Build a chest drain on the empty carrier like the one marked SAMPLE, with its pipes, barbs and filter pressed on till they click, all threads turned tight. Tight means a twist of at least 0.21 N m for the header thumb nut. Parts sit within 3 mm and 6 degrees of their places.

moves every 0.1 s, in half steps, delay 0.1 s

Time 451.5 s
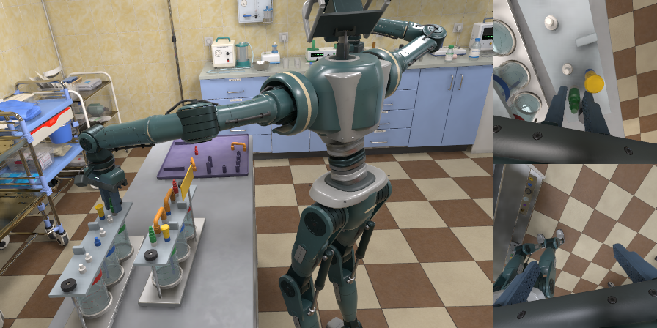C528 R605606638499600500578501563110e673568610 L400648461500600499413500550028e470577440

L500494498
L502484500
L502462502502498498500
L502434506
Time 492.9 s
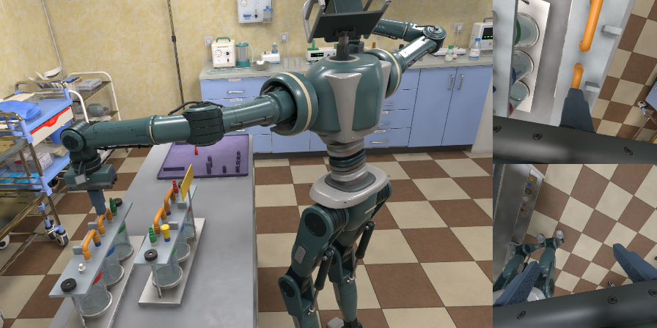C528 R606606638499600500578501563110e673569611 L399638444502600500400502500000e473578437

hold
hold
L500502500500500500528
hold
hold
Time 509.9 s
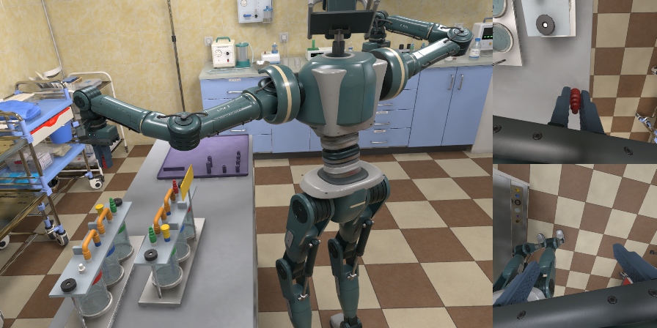C528 R631606639499600500591501542110e690570595 L385630494500600500403500525015e454596474

L465498414
L476512438
L484516464
L492510488
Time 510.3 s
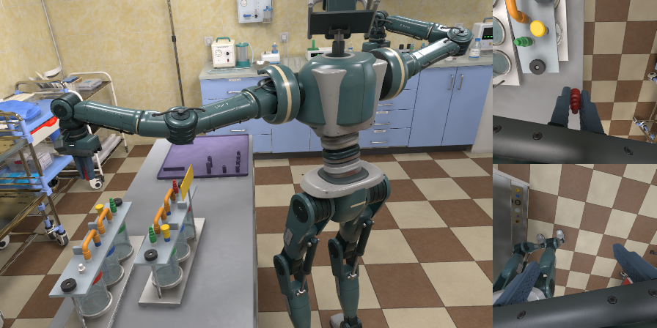C528 R631606639499600500591501542110e690570595 L378631476500600500403500525015e452592478

hold
hold
hold
B497502505
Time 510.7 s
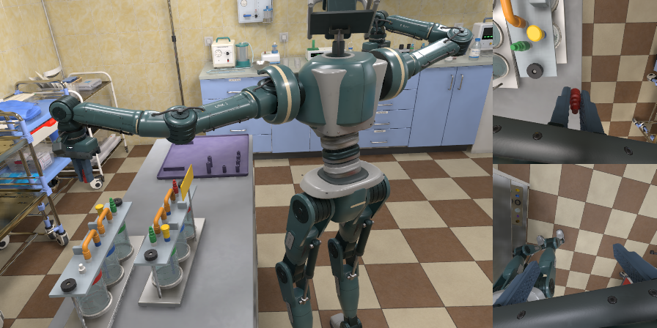C528 R631606639499600500591501542110e690570595 L378632476500600500403500525015e452592477

B490506518
B480511535
B470515550
L500502494 B465518559
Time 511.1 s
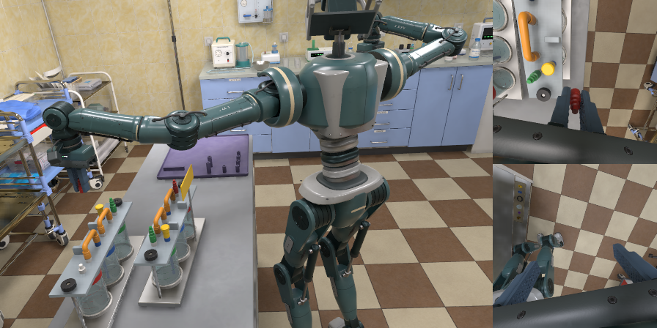C528 R623606636499600499588501548110e686570597 L382632456500600499402500518015e454592466

B465518559
B470516551
B478512538
B489506520
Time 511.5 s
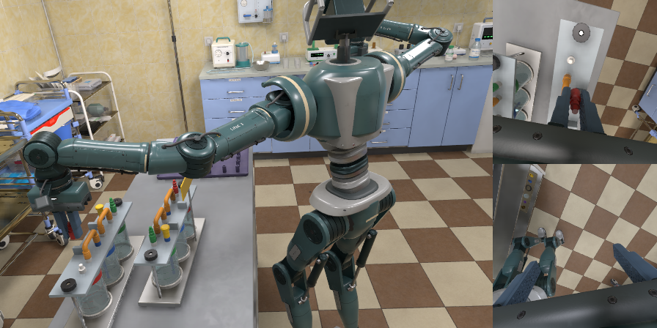C528 R605606626499600500578501562110e674570599 L398632408500600500400500501015e468592430

hold
hold
hold
hold
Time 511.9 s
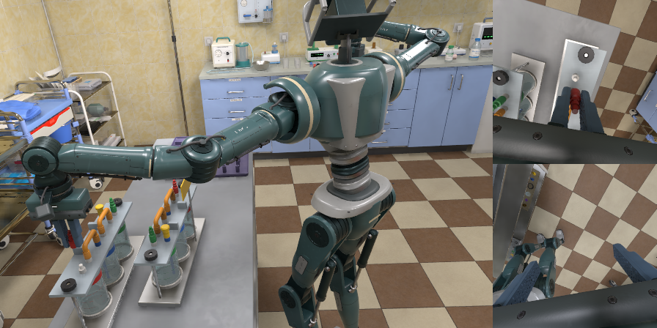C528 R603606626499600499577501564110e671570599 L400632404500600499400500499015e471592423

hold
hold
hold
hold
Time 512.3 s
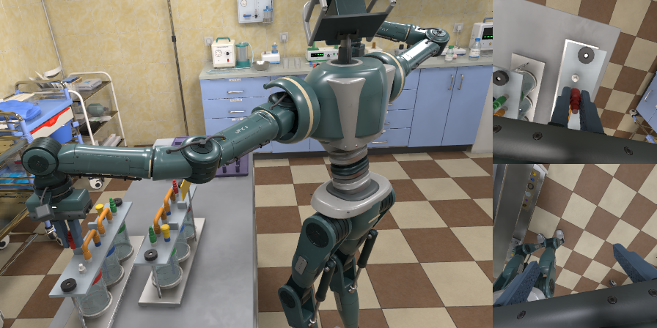C528 R603606626499600500577501564110e671570599 L400632404500600500400500499015e471592424

L500504500
L500520500
L500536500
L498542500
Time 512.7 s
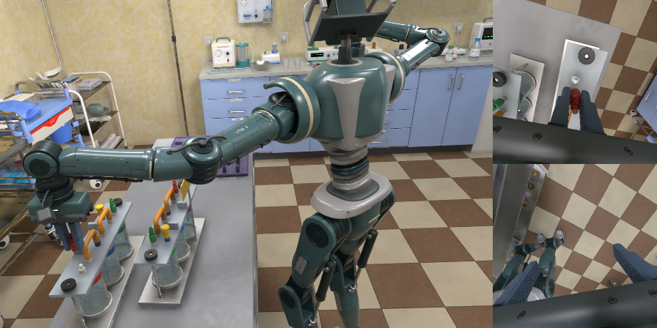C528 R603606626499600500577501564110e671570599 L401635403500600500400500499015e471593423

L498536500
L500520500
hold
hold
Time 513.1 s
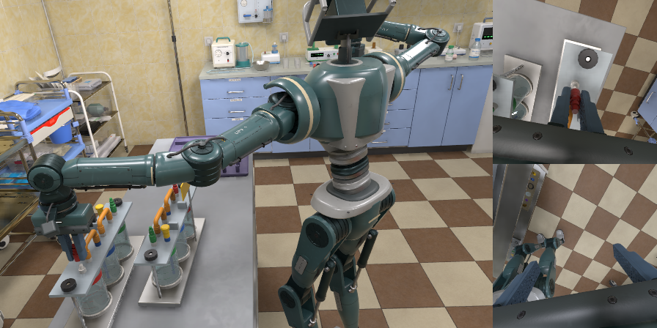C528 R603606626499600500577501564110e671570599 L400641403500600500400500499015e472594423

L500500500
L500502500
L500506500500500498500
L500508500
L498510500
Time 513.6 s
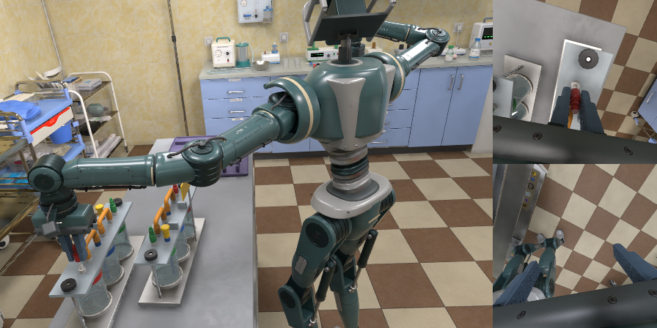C528 R603606626499600500577501564110e671570599 L400642403501600500400501499015e472594423

L498512500
L500512500
L500510502
L500510502
